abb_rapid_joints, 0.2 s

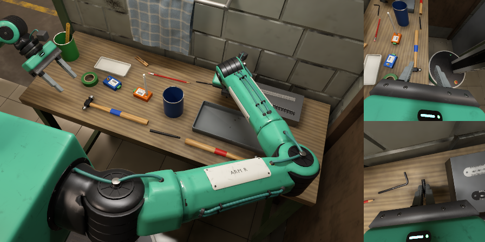R joints 66 55 -79 92 61 -65 45, 681 -366 15, 37 -2 -93, -6 -100 0, 7. L joints 50 56 -51 124 102 -73 -42, 443 136 156, -12 -66 -74, -98 17 1, 56. Torso joints 608. Base. Camera -38 -409 911, 51 16 -85, 31 -95 1
T_ROB_R: MoveAbsJ [66.1,54.7,-79.4,91.8,60.9,-65.1,44.6], vmax, fine, tool0;
T_ROB_R: g_MoveTo 7.4;
T_ROB_L: MoveAbsJ [49.5,55.5,-51.2,123.8,101.7,-72.6,-42.0], vmax, fine, tool0;
T_ROB_L: g_MoveTo 55.9;
Set_torso [608.0];
Set_base [0.0,0.0,0.0];

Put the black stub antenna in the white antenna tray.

T_ROB_R: MoveAbsJ [67.2,55.5,-78.9,93.8,60.8,-67.2,45.2], vmax, fine, tool0;
T_ROB_R: g_MoveTo 0.0;
T_ROB_L: MoveAbsJ [49.5,55.6,-51.1,123.8,101.7,-72.6,-42.0], vmax, fine, tool0;
